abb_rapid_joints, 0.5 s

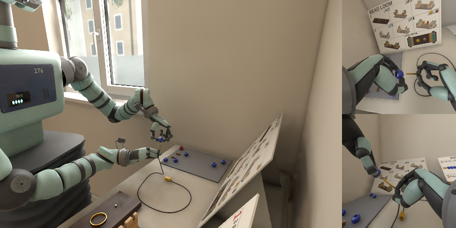R joints 38 0 -75 76 -39 -81 169, 457 158 895, 69 61 -39, 70 -45 55, 0, tips 14 32 90, 16 43 92, 5 38 52. L joints 17 36 -12 123 64 -100 85, 447 202 930, -1 -41 -91, -98 -19 9, 9, tips 14 -24 90, 15 -54 91, 5 -37 54. Torso joints 290. Base. Camera 658 -462 1242, -24 93 -27, 97 24 0
T_ROB_R: MoveAbsJ [38.4,-0.4,-74.7,75.7,-39.1,-81.0,168.6], vmax, fine, tool0;
T_ROB_R: g_MoveTo 0.0;
T_ROB_R: Set_thumb [14.4,31.7,90.2];
T_ROB_R: Set_index [16.2,43.0,91.8];
T_ROB_R: Set_middle [5.4,37.5,52.2];
T_ROB_L: MoveAbsJ [16.8,35.9,-12.0,123.3,64.2,-99.7,85.5], vmax, fine, tool0;
T_ROB_L: g_MoveTo 9.4;
T_ROB_L: Set_thumb [14.3,-23.9,90.4];
T_ROB_L: Set_index [14.6,-54.2,91.4];
T_ROB_L: Set_middle [5.1,-37.4,53.7];
Set_torso [289.9];
Set_base [0.0,0.0,0.0];

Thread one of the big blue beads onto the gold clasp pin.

T_ROB_R: Set_thumb [15.4,36.6,87.5];
T_ROB_R: Set_index [17.0,38.6,88.8];
T_ROB_R: Set_middle [5.4,37.6,52.1];
T_ROB_L: MoveAbsJ [17.5,34.6,-13.3,120.3,64.4,-97.7,83.2], vmax, fine, tool0;
T_ROB_L: g_MoveTo 5.9;
T_ROB_L: Set_thumb [14.4,-26.5,89.4];
T_ROB_L: Set_index [14.7,-50.9,90.1];
T_ROB_L: Set_middle [5.1,-37.4,55.7];
Set_base [0.0,0.1,0.0];
